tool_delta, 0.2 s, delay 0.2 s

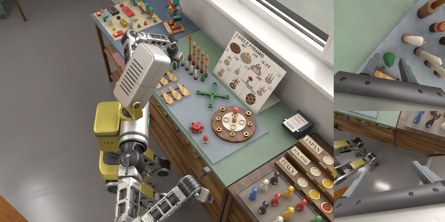R 70 1218 548, 16 94 30, 87 0 -49, 110. L -7 1464 1548, 6 99 12, 88 0 -48, 49. Base. Camera 1508, -3 78 62, 100 4 0

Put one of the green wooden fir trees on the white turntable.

R500500500 L500500501500500500470 B500500500
